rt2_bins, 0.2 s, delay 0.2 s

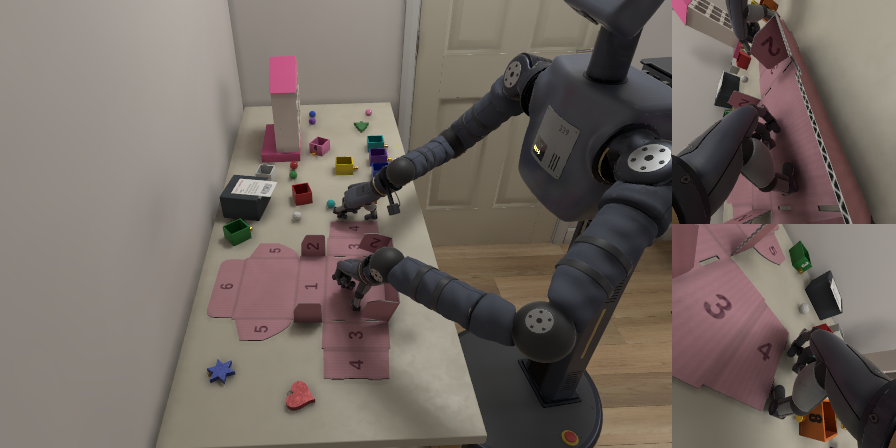R 485 -257 -1, -1 -31 -95, 98 -17 4, 30, tips 16 16 107, 16 78 107, 6 43 74, -10 40 66, -21 39 60. L 557 40 1, 35 1 -93, -4 100 -1, 31, tips 15 -15 107, 16 -79 108, 6 -44 74, -10 -41 66, -22 -39 60. Base. Camera 699 831 849, -11 -78 -62, -99 16 -2

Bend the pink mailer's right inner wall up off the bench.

0 129 133 131 144 126 128 174 128 128 128 128 128 128 128 128 128 128 128 128 128 128 128 128 128 128 128 128 128 173 128 128 128 128 128 128 128 128 128 128 128 128 128 128 128 128 128 128
